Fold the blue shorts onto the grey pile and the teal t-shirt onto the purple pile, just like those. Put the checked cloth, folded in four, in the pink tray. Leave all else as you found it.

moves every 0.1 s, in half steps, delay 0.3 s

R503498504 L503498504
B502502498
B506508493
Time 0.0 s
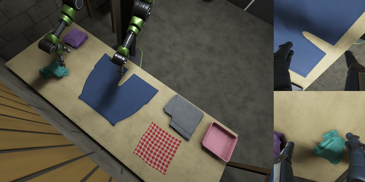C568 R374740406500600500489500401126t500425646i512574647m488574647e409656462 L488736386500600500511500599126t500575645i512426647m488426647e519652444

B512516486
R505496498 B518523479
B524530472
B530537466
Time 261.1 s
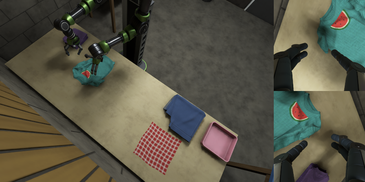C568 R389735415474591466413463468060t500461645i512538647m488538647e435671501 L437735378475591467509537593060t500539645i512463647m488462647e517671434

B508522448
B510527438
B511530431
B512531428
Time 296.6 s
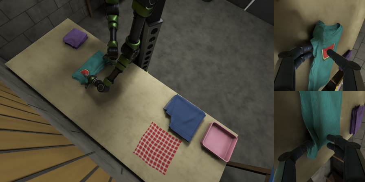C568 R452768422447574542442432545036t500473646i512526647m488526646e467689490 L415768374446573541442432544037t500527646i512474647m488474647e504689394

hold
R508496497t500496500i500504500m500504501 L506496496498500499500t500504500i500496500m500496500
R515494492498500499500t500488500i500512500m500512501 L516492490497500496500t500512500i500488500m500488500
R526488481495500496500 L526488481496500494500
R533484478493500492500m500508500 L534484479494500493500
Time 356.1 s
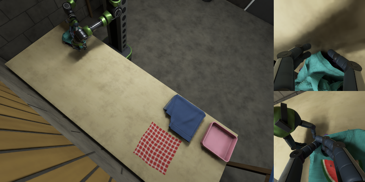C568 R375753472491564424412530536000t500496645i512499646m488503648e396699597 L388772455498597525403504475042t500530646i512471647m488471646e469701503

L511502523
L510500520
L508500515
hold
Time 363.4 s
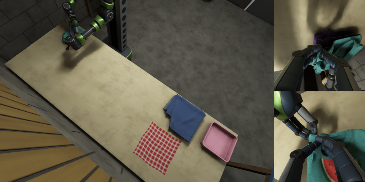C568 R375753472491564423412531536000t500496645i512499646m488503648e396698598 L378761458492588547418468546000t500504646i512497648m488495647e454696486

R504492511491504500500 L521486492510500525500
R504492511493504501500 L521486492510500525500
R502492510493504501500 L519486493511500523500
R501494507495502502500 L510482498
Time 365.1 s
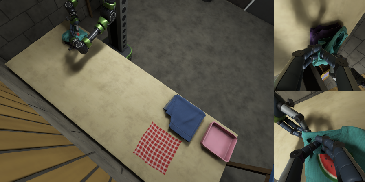C568 R375750475488557419413533536000t500496645i512499646m488503648e398697603 L382753456472577557428444540000t500504646i512497648m488495647e458697485

L475496515503500504500
L475502515504502502500
L481504513
L486504511
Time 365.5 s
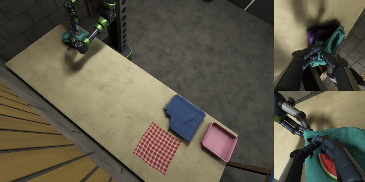C568 R375750475488557419413533536000t500496645i512499646m488503648e398697603 L378752458470576558429442540000t500504646i512497648m488495647e457697485

L492502507
hold
hold
L501500503
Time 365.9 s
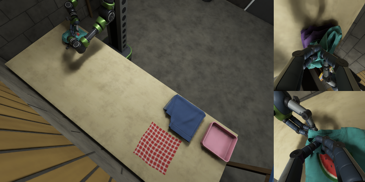C568 R375750475488557419413533536000t500496645i512499646m488503648e398697603 L375753460470575559430441539000t500504646i512497648m488495647e455696484

hold
hold
hold
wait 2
L504496500496500494500
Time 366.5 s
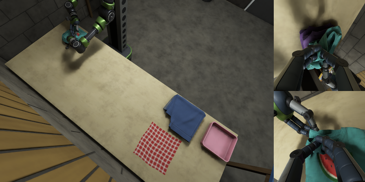C568 R375750475488557419413533536000t500496645i512499646m488503648e398697603 L375753460470575559430441539000t500504646i512497648m488495647e455696484

L505496498493500488500
L508496497488500479500
L511496496485500471500
L513494495482500467500
L514494493480500466500
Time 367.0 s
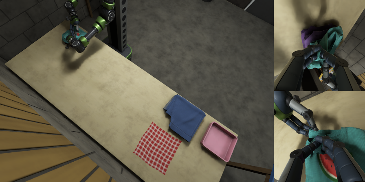C568 R375750475488557419413533536000t500496645i512499646m488503648e398697603 L375753459475579557426447541000t500504646i512497648m488495647e455697485

L514494493480500466500
L511494494480500466500
L509494495481500465500
L508496497483500466500
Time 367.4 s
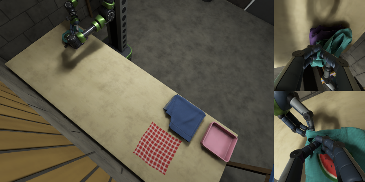C568 R375750475488557419413533536000t500496645i512499646m488503648e398697603 L378753458492588547417468546000t500504646i512497648m488495647e455697487

L508496497483500466500
L508498497483500466500
L508498497483500466500
L508498497484500464500
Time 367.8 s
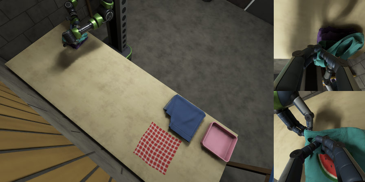C568 R375750475488557419413533536000t500496645i512499646m488503648e398697603 L380752457511592537413491548000t500504646i512497648m488495647e452696487

L507498499484500464500
L503496499486500465500
L500498500485500466500m500510496
L497498501483500466500
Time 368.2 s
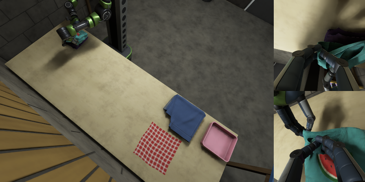C568 R375750475488557419413533536000t500496645i512499646m488503648e398697603 L382752456532591528414515548000t500504646i512497648m488495647e447695486

L496500503483498466500
L495498502483498466500
L496498503487498472500
L498498504491500478500
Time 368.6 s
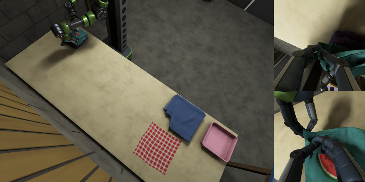C568 R375750475488557419413533536000t500496645i512499646m488503648e398697603 L382752456550584520419538545000t500505646i512497648m488495647e439692485

L501498503494500489500
hold
L502498501498500499500
hold
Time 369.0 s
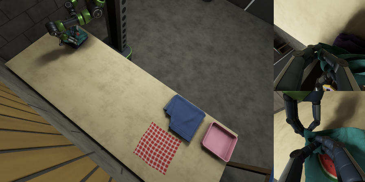C568 R375750475488557419413533536000t500496645i512499646m488503648e398697603 L381752456562577515426552542000t500505646i512497648m488496647e434689484

hold
hold
hold
L503500499
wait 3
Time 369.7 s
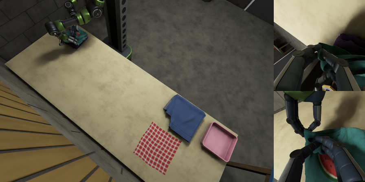C568 R375750475488557419413533536000t500496645i512499646m488503648e398697603 L381752456563577515426553541000t500505646i512497648m488496647e433689484

L496500503
L490500506499500497500
L484498510
L481498513497500496500
L478500514
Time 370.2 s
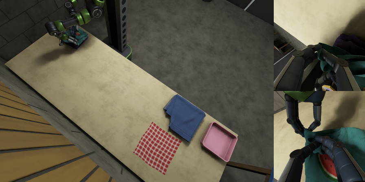C568 R375750475488557419413533536000t500496645i512499646m488503648e398697603 L381752456563576515426553541000t500505646i512497648m488496647e433688484

L477500516497500496500
L477502516
L479506517499500497500
L477508516
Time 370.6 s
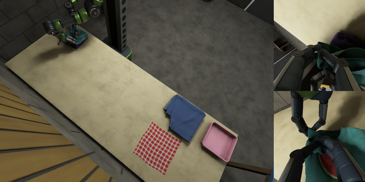C568 R375750475488557419413533536000t500496645i512499646m488503648e398697603 L377752458565575514427555540000t500505646i512497648m488496647e429686484

L479510517498500499500
L482512514
L483514512
L486514511500500500500
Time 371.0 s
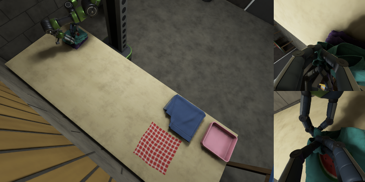C568 R375750475488557419413533536000t500496645i512499646m488503648e398697603 L373754461566574513428557540000t500505646i512497648m488496647e424683484

L489510508
L496506505
hold
hold
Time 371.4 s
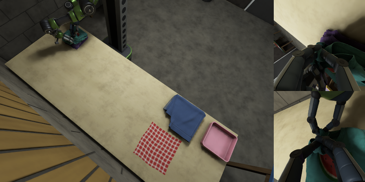C568 R375750475488557419413533536000t500496645i512499646m488503648e398697603 L370756463566574513428557540000t500505646i512497648m488496647e421681484

L502498501
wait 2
L496502505501500503500
L490506506500502504500
L489510510501502507500
L489512510502502510500
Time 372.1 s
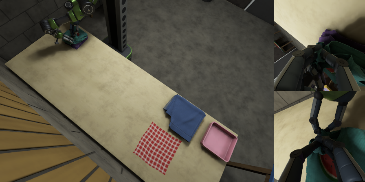C568 R375750475488557419413533536000t500496645i512499646m488503648e398697603 L369757463566574513428557540000t500505646i512497648m488496647e421681484

L489514510501502512500
L491514509501502512500
L495510506
hold
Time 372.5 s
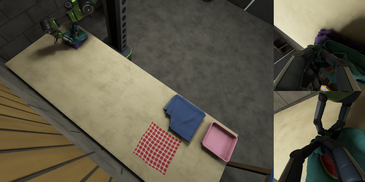C568 R375750475488557419413533536000t500496645i512499646m488503648e398697603 L367759465562577513426553542000t500505646i512497648m488496647e420681484

hold
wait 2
Lt500491495i500507496m500505497
L502498501t500503498i500496498m500496499
Lt500512499i500488499m500488500
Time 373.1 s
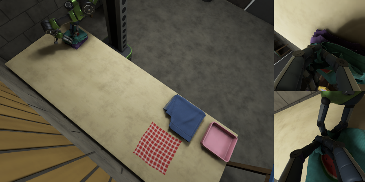C568 R375750475488557419413533536000t500496645i512499646m488503648e398697603 L366761465560579513425550542000t500505646i512497647m488495647e421681484

Lt500515500i500487499m500487500
Lt500514500i500487500m500489500
Lt500506500i500493500m500495500
hold
Lt500501500
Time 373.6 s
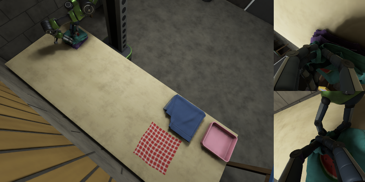C568 R375750475488557419413533536000t500496645i512499646m488503648e398697603 L365761465560579513425550542017t500518645i512485646m488484646e421681484

Lt500497500i500502500m500502500
L502496501t500494498i500505499m500505499
Lt500491497i500507498m500507498
Lt500494498
Lt500498500i500502500m500502500
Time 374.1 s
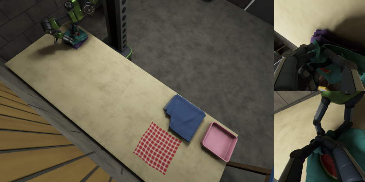C568 R375750475488557419413533536000t500496645i512499646m488503648e398697603 L365760465560579513425550542019t500519645i512483646m488483646e421681484

L502496501t500502501i500499501m500499501
hold
Lt500502502i500499501
Lt500502502i500499501
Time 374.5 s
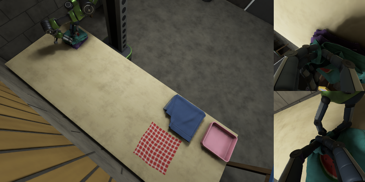C568 R375750475488557419413533536000t500496645i512499646m488503648e398697603 L365760465560579513425550542007t500512643i512488644m488488645e421681484

Lt500502501m500499501
Lt500501500
L503498499
L499496493498502504500
L495494487497504507500
L491488476494506513500
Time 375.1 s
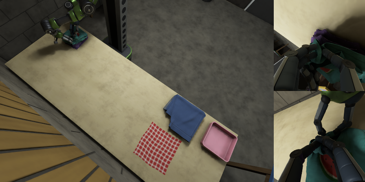C568 R375750475488557419413533536000t500496645i512499646m488503648e398697603 L365760465560579513425550542013t500516645i512486646m488486647e421681485

L491482467489510519500
L493478463486512524500
L499474464485512528500t500502500i500497500m500497500
L513472468488510530500t500503500i500496500m500496500
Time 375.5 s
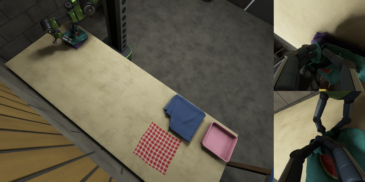C568 R375750475488557419413533536000t500496645i512499646m488503648e398697603 L364758461555583508423547543013t500516645i512486646m488486647e423683485

L527470471493508530500
L539470474497506530500
L542470476498506528500
L539474479497504525500
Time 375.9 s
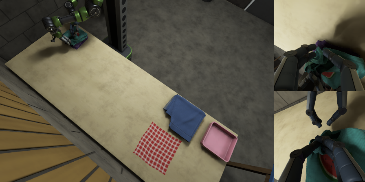C568 R375750475488557419413533536000t500496645i512499646m488503648e398697603 L364754455539592498418535545018t500518645i512483646m488483647e434690488

L530478483498504519500
L518486491499502513500
hold
L504498500
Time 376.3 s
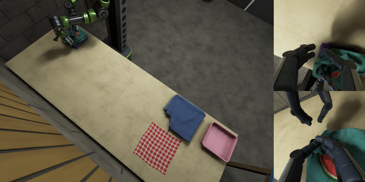C568 R375750475488557419413533536000t500496645i512499646m488503648e398697602 L371749451524597496415523547019t500519645i512482646m488482647e446695491

hold
hold
hold
R502498496504498500500 L510498498502500505500
R502498492510496502500 L519498493504500511500
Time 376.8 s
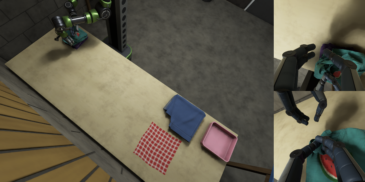C568 R375750475488557419413533536000t500496645i512499646m488503648e398697602 L371749450521598496415521548019t500519645i512482646m488482647e447696491

R500496487516492503500 L530496488506500520500
R501496483521490503500 L539494483508502526500
R500494480522490504500 L546494482508502530500
R501494478525490503500 L549494481510500531500
R499496478527488504500 L546496482509500528500
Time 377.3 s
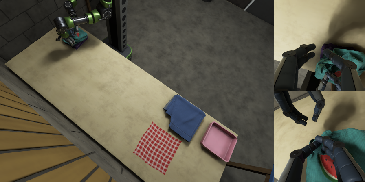C568 R375750473490562422411530535000t500496645i512499646m488503648e397698599 L374748449513599498413513548019t500519645i512482646m488482647e453698492

R499498478528488502500 L543496485508500526500
R497500479528488502500 L540498486508500521500
R497500479530488501500 L539498487508500517500
R499500479530488501500 L536500488508500515500
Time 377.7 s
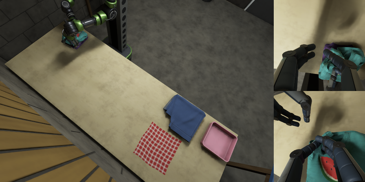C568 R375750470493573432408523533000t500496645i512499646m488503648e393700592 L382747445495600504413494549019t500519645i512482646m488482647e462700496

R499500479530488501500 L536500488507500512500
R499502479530488501500 L536500488507500512500
R499502478531488499500 L536500490507500512500
R498506481531490499500 L528500493506500511500
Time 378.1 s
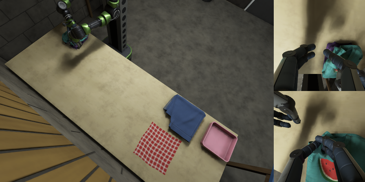C568 R375750466497584446406516530000t500496645i512499646m488503648e389701581 L388747443484598509414482548019t500519645i512482646m488482647e466701498

R495508482531490499500 L520500496
R493512486531490499500 L514498498502500505500
R493514488530490501500 L512498499503500504500
R494518490530492501500 L509498500503500504500
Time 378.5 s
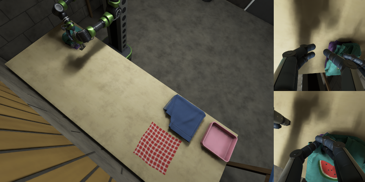C568 R374752463501593462404511526000t500496645i512499646m488503648e385701568 L394748441477596513416473547019t500519645i512482646m488482647e468701499

R494522495530492503500 L506500501
R494524499525494503500 L504500500
R495522502519496502500
R496514503511498501500
